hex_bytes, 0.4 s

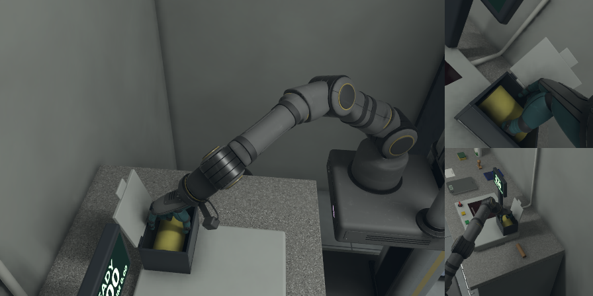R -119 680 481, -3 100 2, -99 -3 11, 38, tips 13 7 105, 13 79 106, 5 36 59. Camera 802, -1 68 73, 100 1 0

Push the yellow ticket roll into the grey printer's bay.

7B98C44CA61B8826677BB80C7ED8018008008008007FB7EA
